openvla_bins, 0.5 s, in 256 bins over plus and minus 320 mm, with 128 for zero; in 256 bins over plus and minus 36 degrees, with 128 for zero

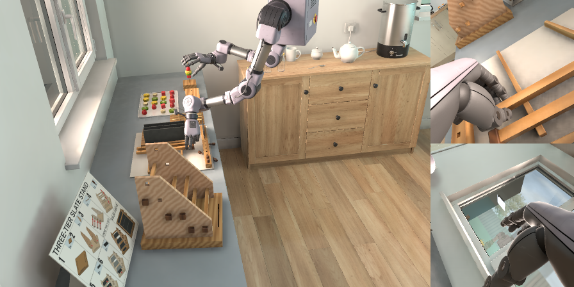R -146 -422 2349, -79 62 5, -33 -34 -88, 96, tips 15 -12 123, 26 105 124, 5 106 125, -16 106 122, -40 102 103. L -140 14 2092, -8 87 48, -10 -49 87, 8, tips 15 -37 124, 22 -60 125, 5 -60 125, -12 -41 57, -27 -38 53. Base. Camera 1083, -6 -86 -50

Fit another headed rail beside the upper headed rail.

128 128 128 128 128 128 255 128 128 128 128 128 128 128 128 128 128 128 128 128 128 128 126 112 118 128 131 130 0 128 128 128 128 128 128 128 128 128 128 127 127 128 128 127 128 128 128
